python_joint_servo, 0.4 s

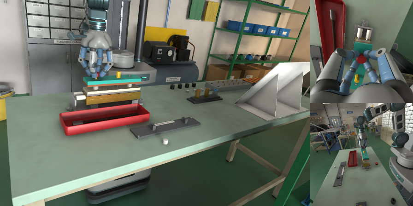R joints 90 -76 9 105 0 66 -161, 403 -247 147, 0 0 -100, -85 53 0, 24, tips 0 -22 158, 22 0 158, 0 22 158, -21 0 158. Torso joints 528. Base. Camera 1212 -485 404, -77 50 -40, 49 86 14
arm.servo_j([1.568, -1.334, 0.156, 1.835, -0.004, 1.151, -2.813])
arm.gripper.move(0.024)
arm.move_thumb(0.000, -0.022, 0.158)
arm.move_index(0.022, 0.000, 0.158)
arm.move_middle(0.000, 0.022, 0.158)
arm.move_ring(-0.021, 0.000, 0.158)
torso.move(0.528)
base.move(0.000, 0.000, 0.000)

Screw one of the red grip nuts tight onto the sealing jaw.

arm.servo_j([1.512, -1.274, 0.124, 1.877, -0.003, 1.141, -2.061])
arm.gripper.move(0.007)
arm.move_thumb(0.000, 0.011, 0.135)
arm.move_index(-0.023, 0.000, 0.119)
arm.move_middle(0.000, -0.023, 0.120)
arm.move_ring(0.023, 0.000, 0.121)
